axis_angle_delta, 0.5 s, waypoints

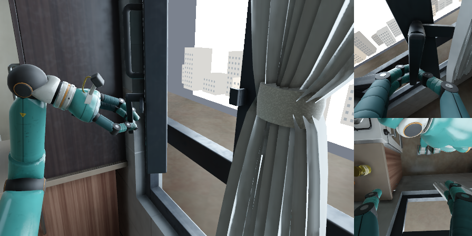R 261 -241 1244, 0 0 -100, 0 100 0, 126, tips 0 -75 146, 12 74 147, -12 74 147. L 361 437 1302, 87 -17 -46, -38 -83 -40, 7, tips 0 15 144, 12 -6 146, -12 -11 146. Camera 149 -112 1504, 51 80 -31, 85 -53 2

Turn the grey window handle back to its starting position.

right position: 0.0 0.0 -0.1
left position: -1.1 -2.4 -0.5; rotation: -0.92 0.40 -0.01 21.8; gripper: 0.0; thumb: 0.0 0.1 0.0; index: 0.0 -0.1 0.0; middle: 0.0 -0.1 0.0
